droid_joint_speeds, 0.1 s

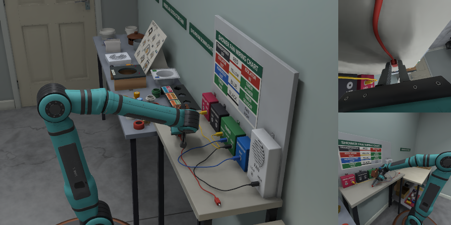R joints -7 -15 126 51 72 -103, 467 219 18, -3 74 -67, -100 -4 0, 19. Camera 137 -1502 1019, 14 88 -46, 99 -16 0

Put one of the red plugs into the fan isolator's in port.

[0.00, 0.00, 0.00, 0.00, 0.00, 0.00, 1.00]
